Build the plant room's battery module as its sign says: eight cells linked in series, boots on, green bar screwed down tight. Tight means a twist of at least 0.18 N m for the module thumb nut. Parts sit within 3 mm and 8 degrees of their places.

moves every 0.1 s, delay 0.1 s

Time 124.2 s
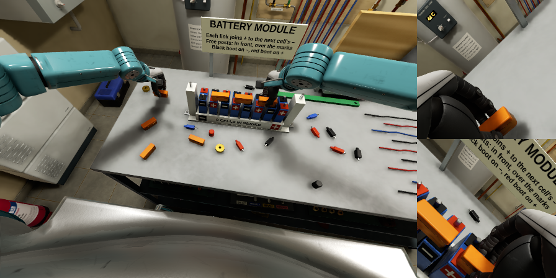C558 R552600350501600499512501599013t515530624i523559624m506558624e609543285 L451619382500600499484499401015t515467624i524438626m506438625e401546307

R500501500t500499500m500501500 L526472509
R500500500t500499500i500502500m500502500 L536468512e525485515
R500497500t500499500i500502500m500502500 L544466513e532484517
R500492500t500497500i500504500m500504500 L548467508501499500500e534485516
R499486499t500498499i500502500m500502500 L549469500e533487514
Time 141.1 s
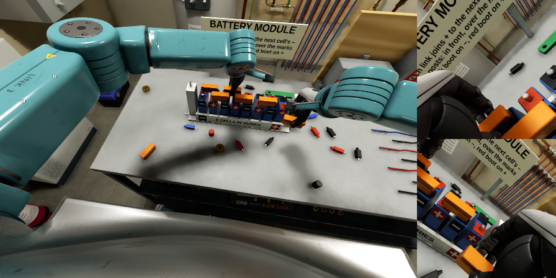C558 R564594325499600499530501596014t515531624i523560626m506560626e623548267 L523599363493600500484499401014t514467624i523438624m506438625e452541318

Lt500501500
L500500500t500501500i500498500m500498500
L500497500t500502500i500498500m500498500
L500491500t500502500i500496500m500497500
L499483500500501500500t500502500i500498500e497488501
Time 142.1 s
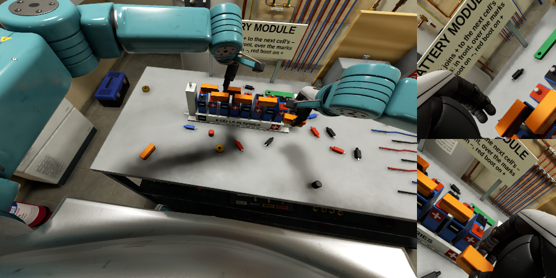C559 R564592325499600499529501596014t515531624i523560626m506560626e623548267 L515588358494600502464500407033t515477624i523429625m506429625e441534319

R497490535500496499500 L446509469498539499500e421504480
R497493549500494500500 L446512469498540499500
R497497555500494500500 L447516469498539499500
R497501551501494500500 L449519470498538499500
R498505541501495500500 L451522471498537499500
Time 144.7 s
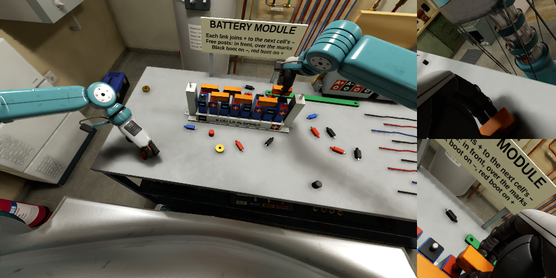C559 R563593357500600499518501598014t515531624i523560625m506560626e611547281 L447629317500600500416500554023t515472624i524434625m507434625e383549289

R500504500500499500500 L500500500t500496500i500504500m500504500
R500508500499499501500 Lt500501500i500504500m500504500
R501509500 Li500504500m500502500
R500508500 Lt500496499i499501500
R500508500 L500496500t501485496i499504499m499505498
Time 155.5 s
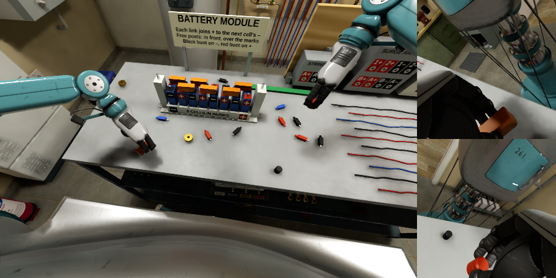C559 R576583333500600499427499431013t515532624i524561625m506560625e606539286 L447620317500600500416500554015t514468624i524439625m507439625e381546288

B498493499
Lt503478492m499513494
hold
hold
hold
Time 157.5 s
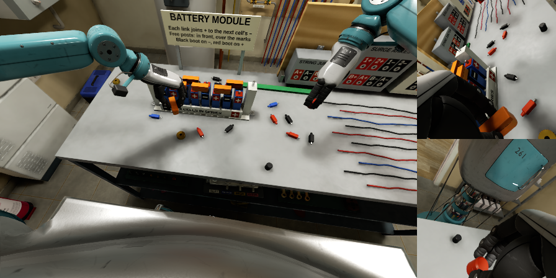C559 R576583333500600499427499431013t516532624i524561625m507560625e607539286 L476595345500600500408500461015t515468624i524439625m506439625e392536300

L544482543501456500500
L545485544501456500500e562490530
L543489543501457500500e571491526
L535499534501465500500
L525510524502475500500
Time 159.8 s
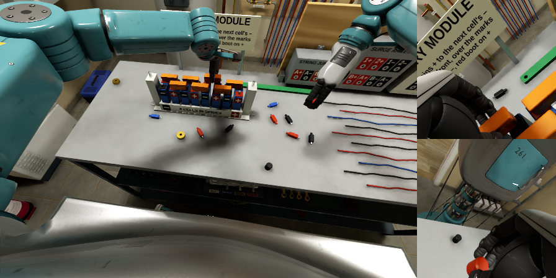C559 R576583333500600499427499431013t516532624i524561625m507560625e607539286 L505595374500600500487500401015t515468624i524439625m506439625e436536319

L500507500
L500508499
L500509499
L500508500
L500508500
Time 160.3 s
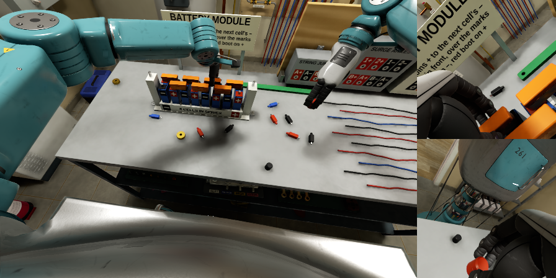C559 R576583333500600499427499431013t516532624i524561625m507560625e607539286 L505599374500600501486501401014t515469624i524439625m506439625e436538319

L500510500499500500500
hold
hold
hold
L500505499t502489497i499505499m500506498
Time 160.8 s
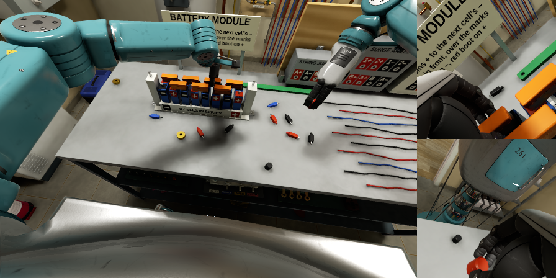C558 R576583333500600499427499431013t516532624i524561625m507560625e607539286 L506600375500600501486501401014t514469624i524440624m506440624e437539319

L500501500t501500500i500500501m500501500
L500500500500500500500t500501500i500499500m500499500
Lt500501500i500499500m500499500e499496500
L500500499t500501499i500498499m500498499
L500497500t500502500i500497500m500497500
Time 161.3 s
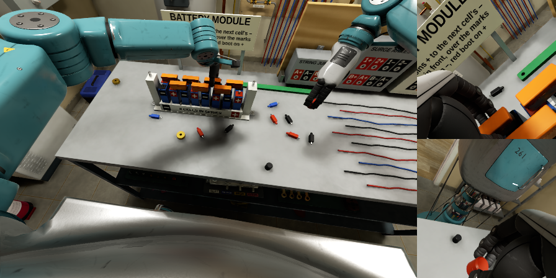C559 R576583333500600499427499431013t516532624i524561625m507560625e607539286 L506599375500600501486501401018t514471624i524438625m507438625e436538319

L500490500t500503500i500496500m500496500
L500482499
L503474494500502500500t500506500i500494500m500494500
L508471488500506500500t501505500i500494500m500494500
L517481475500511500500
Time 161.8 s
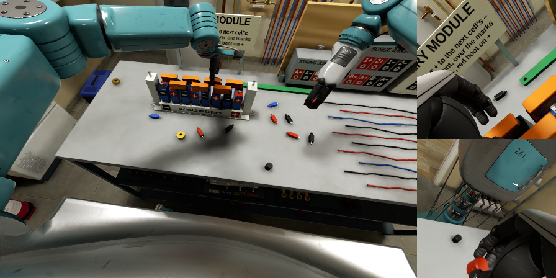C559 R576583333500600499427499431013t516532624i524561625m507560625e607539286 L506592374500600501485501401026t514475624i524433625m507433625e436534319

Rt501514496m499490495 L525495463499516500500m500498501e500494500
L529504456499518500500e503498500
L530508454500519500500e505502500
L531511454500519500500e510505501
L530514454499519500500e512507501
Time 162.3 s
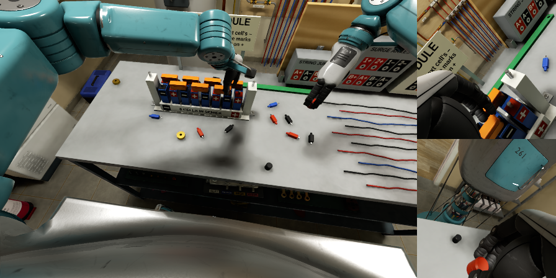C559 R576583333500600499427499431013t516532624i524561625m506560625e607539286 L520590352500600501455501411035t515478624i524429625m507428625e436532319

L530516455499519500500
L530519455500520500500
L530524454500520500500
L530527454499519500500
L531530454499519500500e526517497
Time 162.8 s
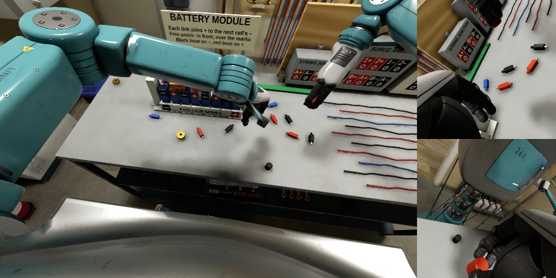C559 R576583333500600499427499431013t516532624i524561625m506560625e607539286 L536600328500600500427500432035t515478624i524428625m507428625e445538319

L530532455500519499500e528518495
L528530458500518499500
L525527462500516500500
Rt500514495m499492496 L519521471500512500500e518520492
L512514481500508500500e509521493
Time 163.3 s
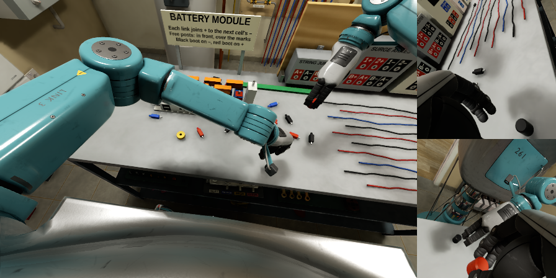C559 R576583333500600499427499431013t516532624i524561625m506560625e607539286 L551615306500600500409500459035t515478624i524428625m507428625e459547316

L506507491e503514496
hold
hold
hold
hold
L500507501e497511497
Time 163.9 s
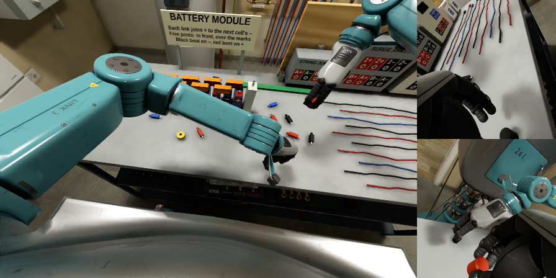C559 R576583333500600499427499431013t516532624i524561625m505559624e607539286 L553618302500600500407500463035t515478624i524428625m507428625e462553314

L500514502t500498501i500501501m500503500e495521494
L500519501t500495501i500504501m500505500e495526492
L500519501i500504500m500505500e496525492
L500516500t500494500i500506500m500505500e497519493
L500512500t500494500i500506500m500505500e498510496
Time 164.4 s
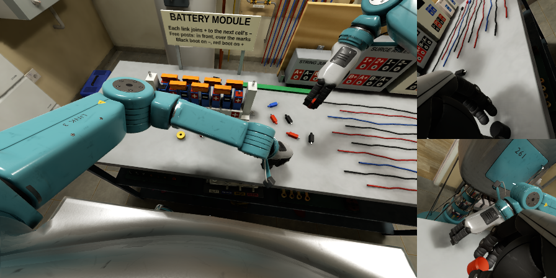C559 R576583333500600499427499431013t516532624i524561625m505559624e607539286 L553625303500600500407500463028t515475625i524431626m507433625e460563311

L500507500t500494500i500505500m500505500
Rt499514496m500492497 Lt500495500i500506500m500506500
Lt500494500i500506500m500506500
Lt500498499i500502499m500501499
Lt500492497i499503498m500502498
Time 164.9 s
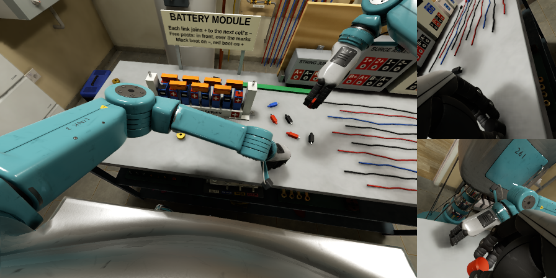C559 R576583333500600499427499431013t515532624i524561625m505560625e607539286 L553628303500600500407500463016t515469625i524438626m507439626e460565310

L500499500t501485495i498505498m499505497
L500495500t502482494i498507498m499508497
L500490500
L500485500t501485495i499509497
L500482500
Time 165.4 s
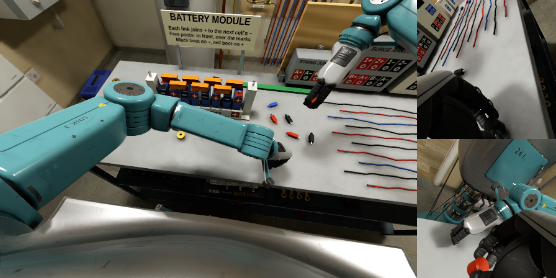C559 R576583333500600499427499431013t515532624i524561625m505560625e607539286 L553625303500600500407500463013t516467624i524438626m506439625e460564310

L500484500
L500488500
L500494500
hold
hold
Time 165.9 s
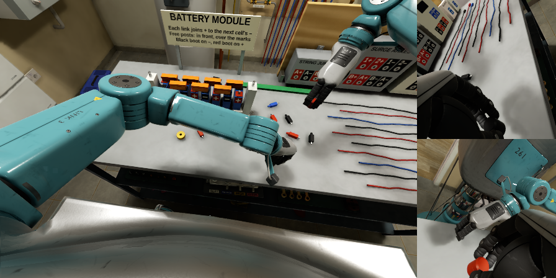C559 R576583333500600499427499431013t515532624i524561625m505560625e607539286 L553619303500600500407500463013t515467624i524439625m506439625e460561312

hold
B503503500
B510512500
B520524500
L497500503499500499500 B529533500
B534539500
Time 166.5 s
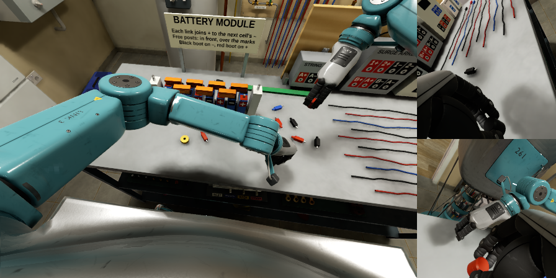C558 R576583333499600499427499431013t515532624i524561625m505560625e606539287 L553619303500600500407500463013t515467624i524439625m506439625e459561312

B535539500
L501500499 B531535500
B523526500
B513515500
hold
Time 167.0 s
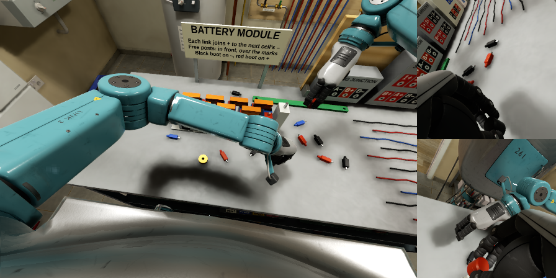C559 R576583333500600498427499431013t515532624i524561625m505560625e608539284 L553619302501600499407500463013t515467624i524439625m506439625e461561310

hold
hold
hold
hold
hold
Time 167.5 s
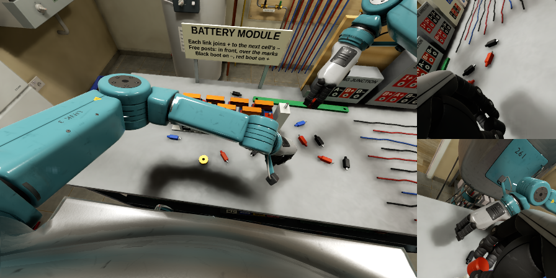C559 R576583333500600499427499431013t515532624i524561625m505560625e607539286 L553619303501600499407500463013t515467624i524439625m506439625e460561311

hold
R493499501 L492497503500504500500
R484498503 L483494508500510500500
R471496504 L470489514500517500500
R462496506 L459486517500522500500
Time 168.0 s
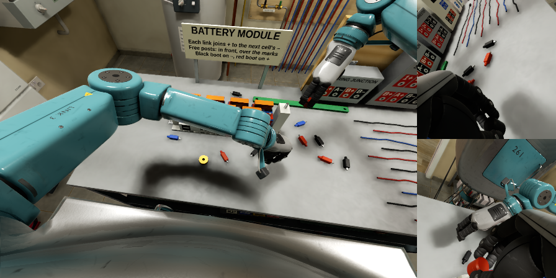C559 R572582334500600499427499431013t515532624i524561625m505560625e606539287 L548617305500600499404500472013t515467624i524439625m506439625e455559313

R458500507 L451483520500527500500
R460507506 L447481522500529501500
R471516504e484506509 L446479524499530501500
R483522502e490509505 L447479523499531500500
R492522501e495509502 L447479523499531500500
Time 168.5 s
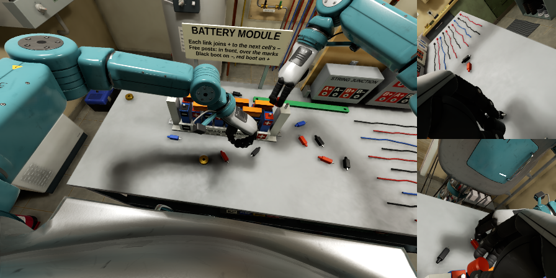C559 R554585336500600498427499431013t515532624i524561625m505560625e596541293 L525609315499600500401499516013t515467624i524439625m506439625e432546317

R497517501 L446480523499531500500
R500509500 L445480523500531500500
R500503500 L445481523500531501500
L448481526500530501500
Rt501514496i498493498 L453483530499528501500
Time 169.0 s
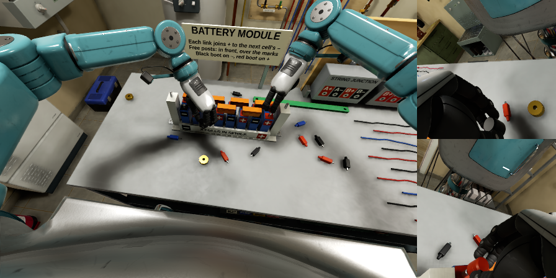C559 R552592337500600498427499431013t515532624i524561625m505560625e595544293 L494597329501600501429500570013t515467624i524439625m506439625e417544314

L466487534499521501500e515491506
L481492535500513501500e523490508
L493496529500507501500
L499499521
L500500511
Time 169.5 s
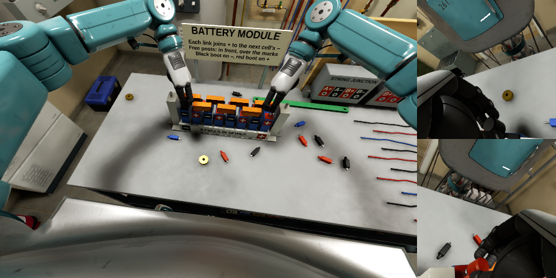C559 R552592337500600499427499431013t515532624i523560625m505560625e594544293 L481592344501600500450501587013t515467624i524439625m506439625e424541317

L500500504
L500500501501500501500
L500500500
hold
R500501500t502517495i499493497m500491496 Lt501483495i498511497m500509496
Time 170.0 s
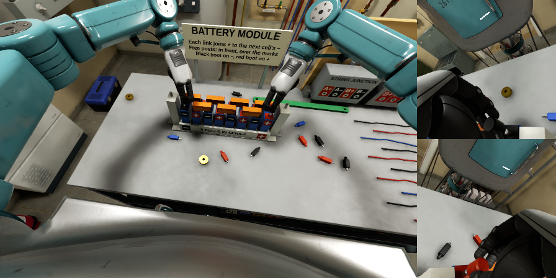C559 R552592337500600499427499431013t515532624i523560625m505560625e594544293 L481592347500600500451500587013t515467624i524439625m506439625e427541317

R499505499499499500500t502520493i499491496m500490495 Lt501480493i497512496m500510495
R499509499498499500500m500489495 L500501500
R499510499t502521493i498490497 L500505500t502479492
R500509500i498491497 L499509499
R500508500 L499510499
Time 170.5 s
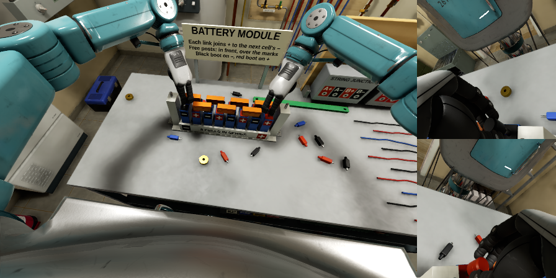C559 R551596336500600497428498431012t515532624i524560625m505560625e593546294 L481594347500600500450500587013t515467624i523439625m506440625e427541317

R500508500 L500508500
R500509500 L500508500
R500510500 L500508500
R500511499 L500509500
R500511500 L500509501
